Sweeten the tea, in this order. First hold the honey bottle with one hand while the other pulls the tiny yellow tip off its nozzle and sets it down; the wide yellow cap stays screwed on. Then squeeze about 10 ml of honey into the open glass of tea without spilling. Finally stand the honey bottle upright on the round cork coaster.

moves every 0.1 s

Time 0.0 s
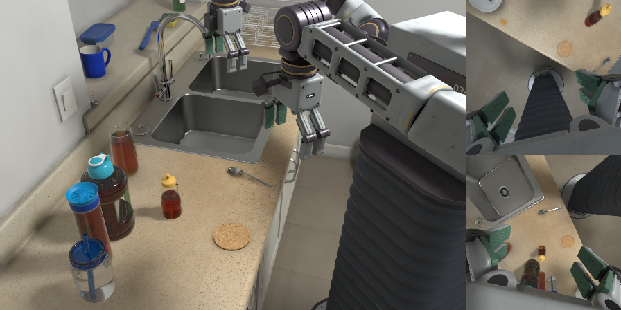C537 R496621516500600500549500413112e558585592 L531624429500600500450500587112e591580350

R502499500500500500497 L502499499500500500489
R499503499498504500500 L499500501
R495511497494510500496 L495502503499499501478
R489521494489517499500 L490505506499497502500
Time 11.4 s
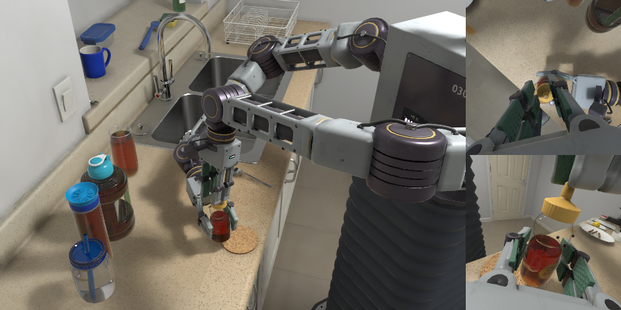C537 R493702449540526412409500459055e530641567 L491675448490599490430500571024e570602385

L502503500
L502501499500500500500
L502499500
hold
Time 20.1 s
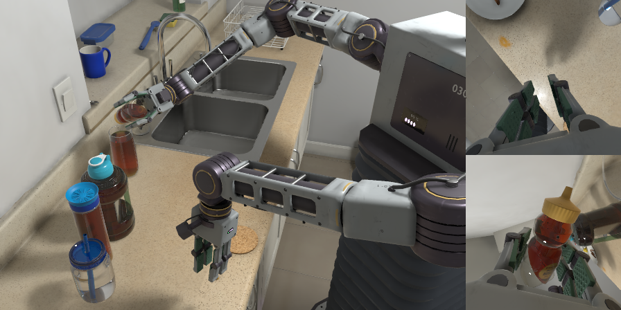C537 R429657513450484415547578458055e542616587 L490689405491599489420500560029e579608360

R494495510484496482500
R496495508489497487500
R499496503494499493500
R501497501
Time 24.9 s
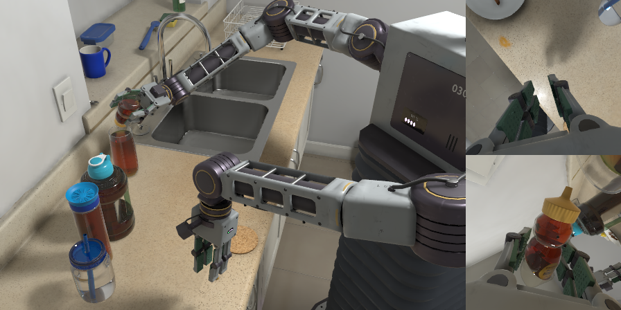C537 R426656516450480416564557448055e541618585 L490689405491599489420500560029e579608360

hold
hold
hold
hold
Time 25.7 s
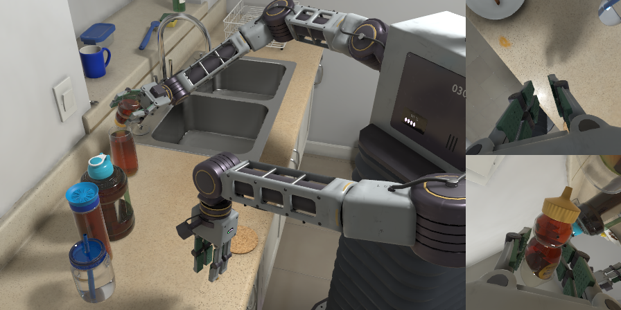C537 R426656516450480416564557448055e541618585 L490689405491599489420500560029e579608360

hold
hold
hold
hold
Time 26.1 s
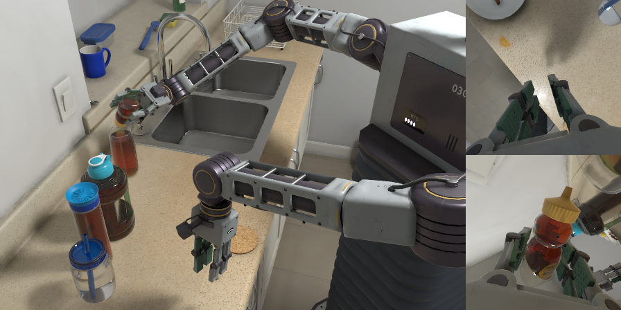C537 R426656516450480416564557448055e541618585 L490689405491599489420500560029e579608360

hold
hold
hold
hold
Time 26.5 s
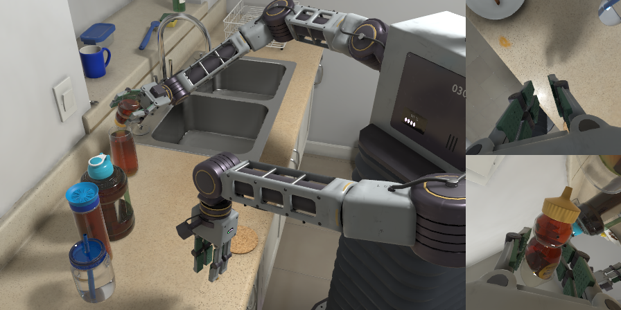C537 R426656516450480416564557448055e541618585 L490689405491599489420500560029e579608360

hold
hold
hold
hold
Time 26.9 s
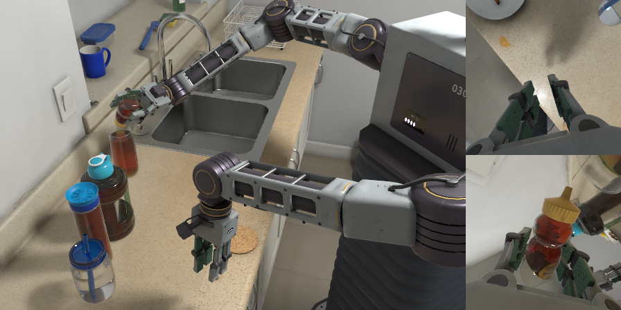C537 R426656516450480416564557448055e541618585 L490689405491599489420500560029e579608360

hold
R502497499500500501508
hold
hold
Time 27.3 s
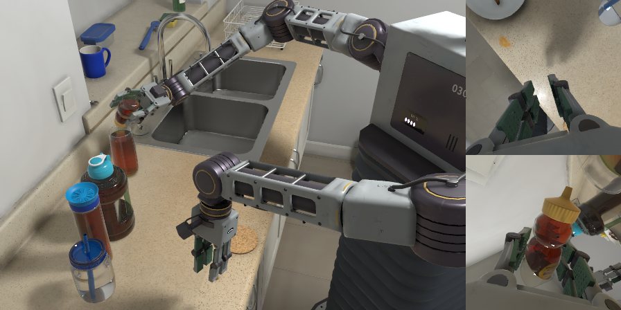C537 R426656516450479416564557448055e541618585 L490689405491599489420500560029e579608360

hold
hold
hold
R506498496506501506500
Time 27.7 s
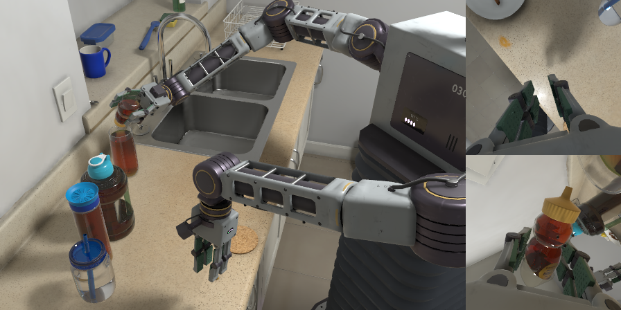C537 R426656516450479416564557448055e541618585 L490689405491599489420500560029e579608360

R509499491513503514500
R512499487519505522500
R514500485524505527500
R513500486527505530500
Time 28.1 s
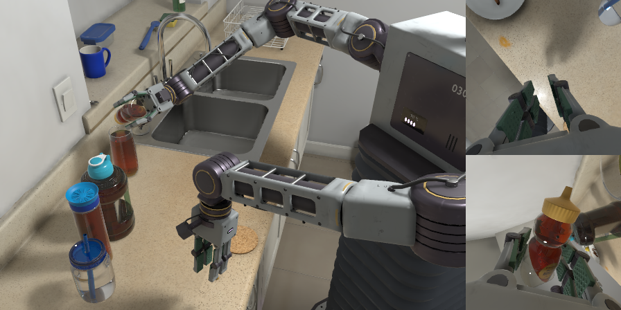C537 R429657511450486415540584463055e543614587 L490689405491599489420500560029e579608360

R510500488528504532500
R506501492529503534500
R503502496529502534500
R502501500530500534500
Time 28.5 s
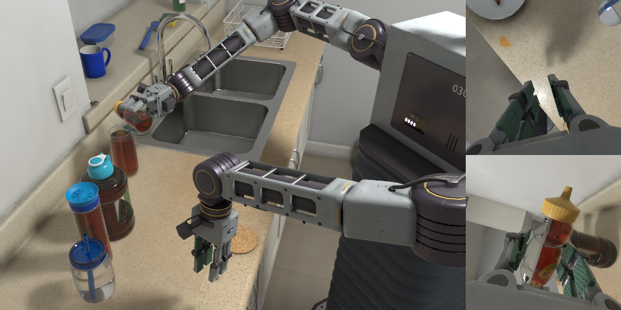C537 R432659508449498414493600501055e544611588 L490689405491599489420500560029e579608360

R503500501529498533500
R509499498528495533500
R517498494527492533500
R525497489526489533500
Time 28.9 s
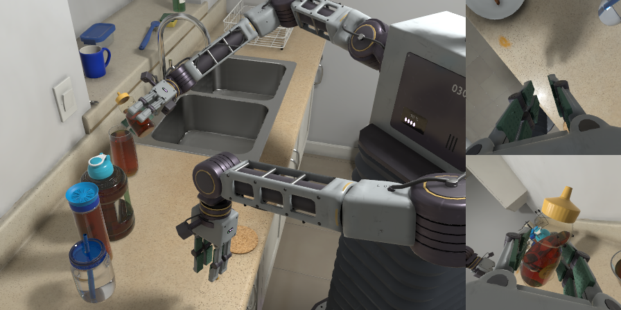C537 R434660507453510412448577537055e546607589 L490689405491599489420500560029e579608360

R530496486525487534500
R533497484524485533500
R535499482522484533500e506494503
R539506476518482529500e503502502
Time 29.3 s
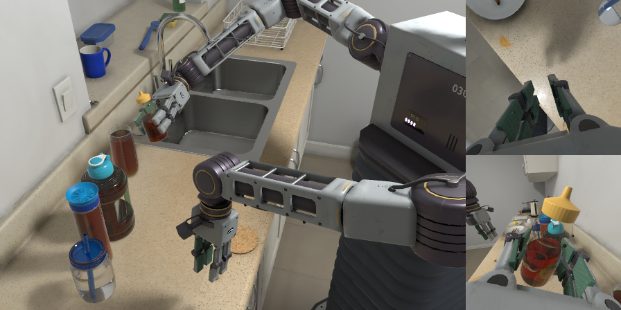C537 R447660501464521409413527541055e550601591 L490689405491599489420500560029e579608360

R543514469513481523500
R545523463508482515500
R545529460503484507500
R545532459501485502500
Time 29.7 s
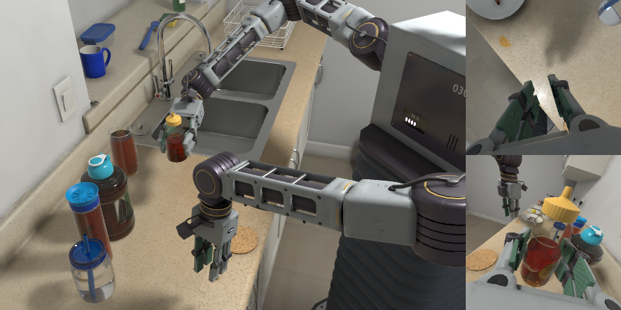C537 R465669487482526405402500519055e549604591 L490689405491599489420500560029e579608360

R544532459500486500500
R546531459500486500500
R547529459500485500500
R548526461500485500500
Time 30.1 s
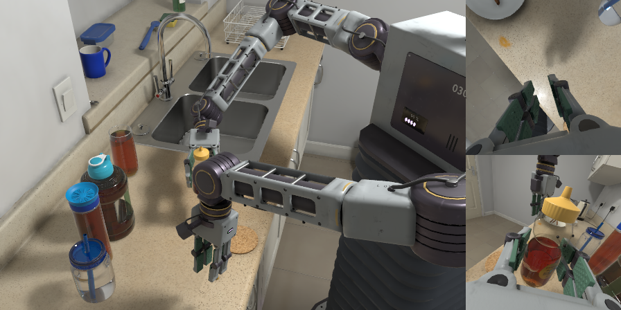C537 R483683470502526403400500498055e543615587 L490689405491599489420500560029e579608360

R549523462500485500500
R547523465500487500500
R539523471500489500500
R528524480501492500500
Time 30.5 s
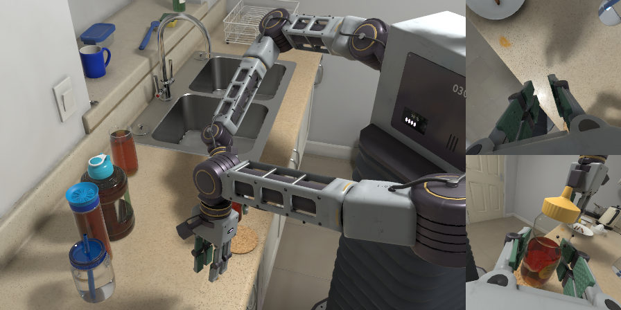C537 R500693457518525405402500481055e538627581 L490689405491599489420500560029e579608360

R517524489501495500500
R508520495
R503515499
R502508500
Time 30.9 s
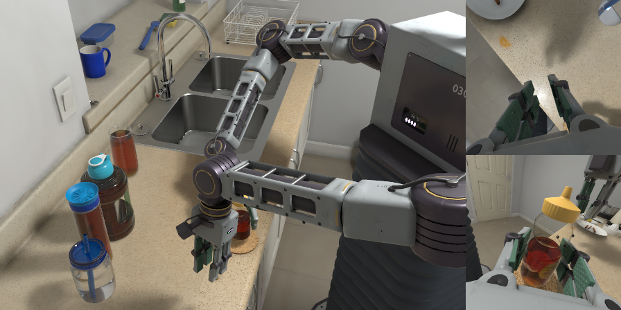C537 R506704452524526407403501475055e537633578 L490689405491599489420500560029e579608360

hold
hold
hold
hold
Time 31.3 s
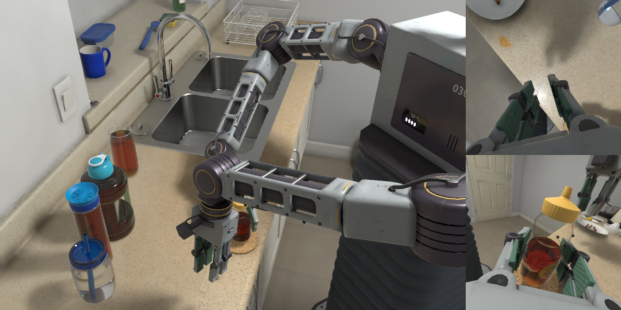C537 R506705452524526407403501475055e537634578 L490689405491599489420500560029e579608360

hold
R500498500
hold
hold
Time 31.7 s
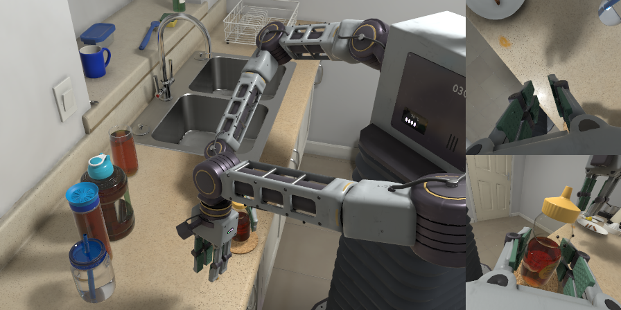C537 R505705452524526407403501475055e536634578 L490689405491599489420500560029e579608360

hold
R502498500
R501501501
R501503501
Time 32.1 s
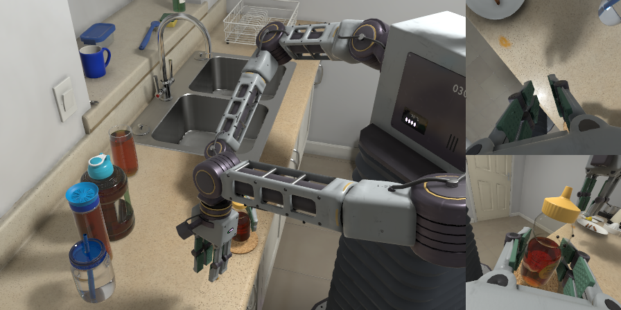C537 R505705452524526407403501475055e536634578 L490689405491599489420500560029e579608360

R501504500
R501504500
R502504500
R502504499
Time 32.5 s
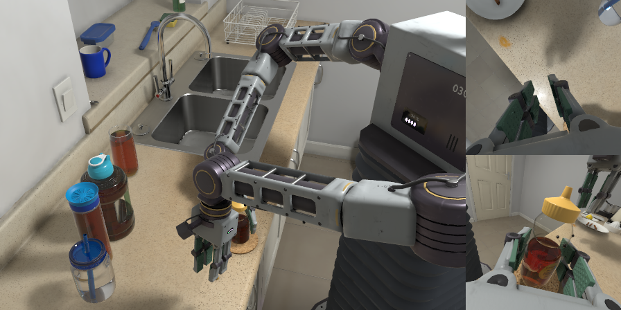C537 R505708453524526407403501475055e536636577 L490689405491599489420500560029e579608360

R502504499
R502504500
R501498500
hold
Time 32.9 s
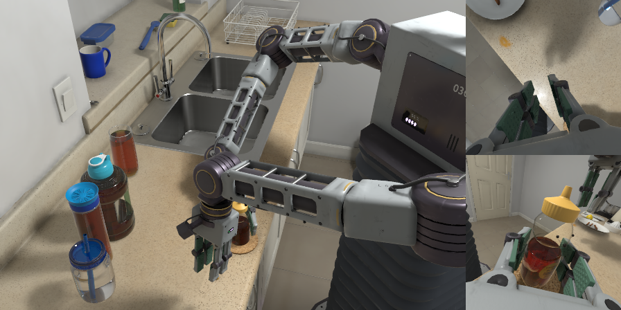C537 R505709452524526406403500475055e536637577 L490689405491599489420500560029e579608360

R501498500
hold
hold
hold
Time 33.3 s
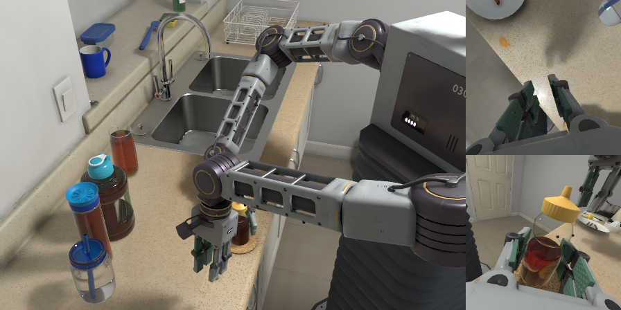C537 R505709452524526407403500475055e536636577 L490689405491599489420500560029e579608360

R502498500500500500530
hold
hold
hold
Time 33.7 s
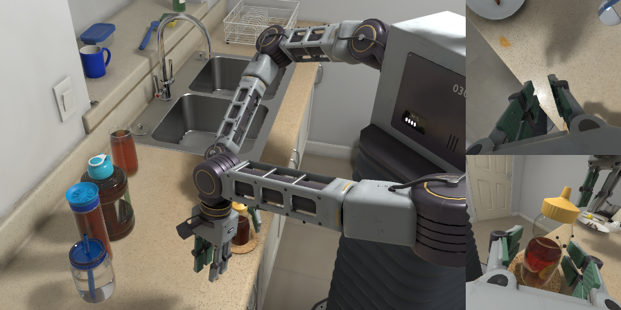C537 R505708452524526407403501475086e536636577 L490689405491599489420500560029e579608360

hold
hold
R501497502500500500504
R499494509
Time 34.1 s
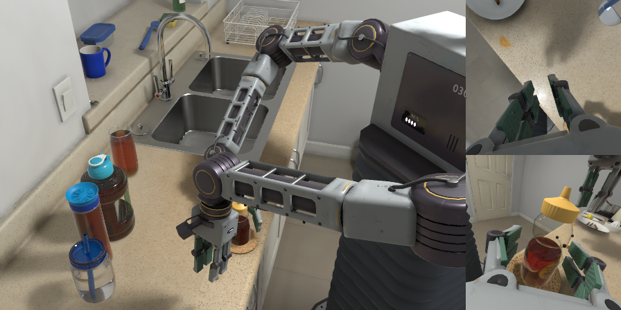C537 R505708453524526407403501475088e536636577 L490689405491599489420500560029e579608360

R497488518
R495480527
R493471533
R493465532
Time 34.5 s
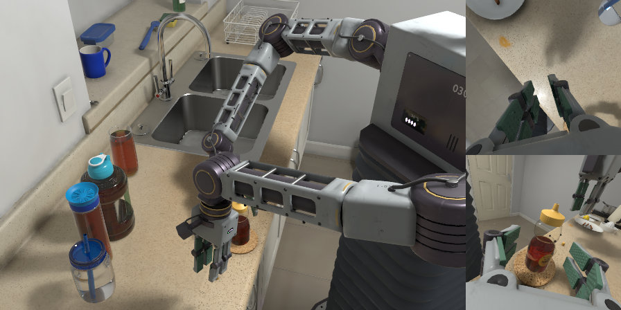C537 R503703461524526407403501475090e539627582 L490689405491599489420500560029e579608360

R495463527
R496467520
R497475514
R500486507
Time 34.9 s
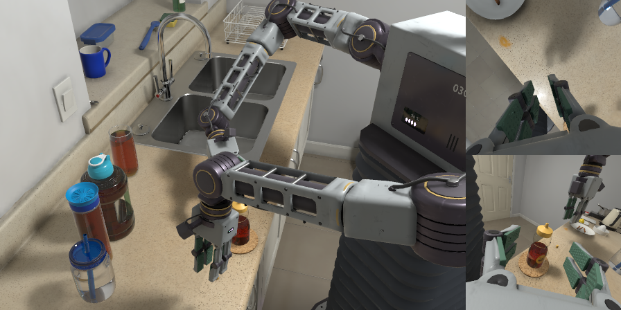C537 R500689472524526407403501475089e543615587 L490689405491599489420500560029e579608360

hold
hold
hold
hold
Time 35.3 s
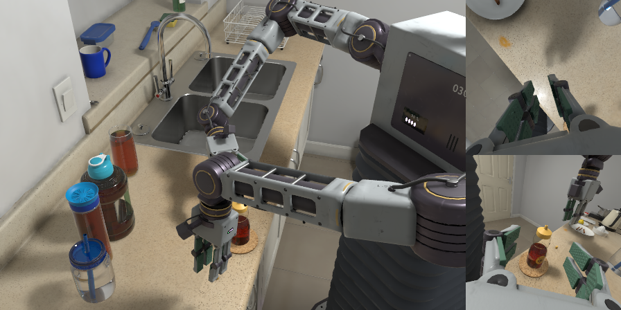C537 R500687473524526407403501475089e543615588 L490689405491599489420500560029e579608360

hold
hold
hold
hold
